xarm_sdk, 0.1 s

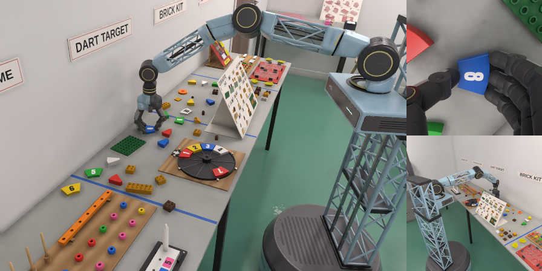R 927 -173 18, 1 1 -100, 99 14 1, 40, tips 0 -32 176, 30 28 178, 0 31 178, -30 27 178. Base. Camera 706 1174 826, -2 -85 -53, -100 -1 6
arm.set_servo_cartesian([927.1, -173.1, 17.7, 179.4, -0.2, 97.8])
arm.set_gripper_position(222)
arm.move_thumb(0.0, -32.3, 175.6)
arm.move_index(30.3, 28.1, 178.0)
arm.move_middle(0.0, 30.7, 178.3)
arm.move_ring(-30.3, 27.4, 177.9)
base.move(0.0, 0.0, 0.0)

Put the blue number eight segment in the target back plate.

arm.set_servo_cartesian([927.2, -173.1, 20.5, 179.2, -0.3, 97.8])
arm.set_gripper_position(141)
arm.move_thumb(0.0, -26.5, 174.2)
arm.move_index(30.3, 27.3, 177.9)
arm.move_middle(0.0, 25.7, 177.3)
arm.move_ring(-30.3, 26.8, 178.0)
